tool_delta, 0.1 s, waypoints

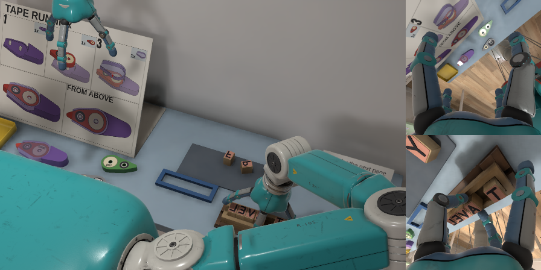R 126 964 658, -17 98 5, -37 -1 -93, 27, tips 0 -21 123, 83 0 119, 0 20 123, -81 0 119. L -250 669 882, 0 100 0, 94 0 -35, 126, tips 0 73 123, 73 0 123, 0 -73 123, -73 0 123. Camera 1809, 0 73 68, 100 0 0

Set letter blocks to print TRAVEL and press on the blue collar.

R499499497502501501504t500499500i505500497m500503500r493500496 L500500500500500500500
